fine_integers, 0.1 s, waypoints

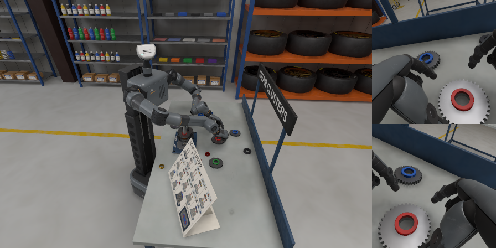R 621 92 913, -25 27 -93, 81 58 -4, 59, tips 17 -5 123, 28 97 125, 6 44 75, -13 40 66. L 552 164 916, 25 -27 -93, -64 -77 5, 58, tips 17 5 124, 28 -97 125, 6 -44 75, -13 -40 66. Base. Camera 1040 -1033 1881, -44 68 -58, 84 54 0
62112,9156,91250,-12781,-24695,-1865,5860,1697,-479,12331,2817,9705,12512,560,4358,7460,-1312,4032,6633,55236,16381,91578,27532,-9842,5004,5844,1719,452,12376,2816,-9693,12503,560,-4390,7453,-1312,-4027,6633,0,0,0

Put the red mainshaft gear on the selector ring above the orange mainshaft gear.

62509,9649,86850,-12782,-24698,-1863,5833,1710,-470,12335,2882,9678,12510,560,4358,7471,-1332,4015,6563,55926,16230,87578,27533,-9929,5006,5851,1741,637,12370,2822,-9796,12493,560,-4413,7313,-1331,-4026,6643,-3,0,5
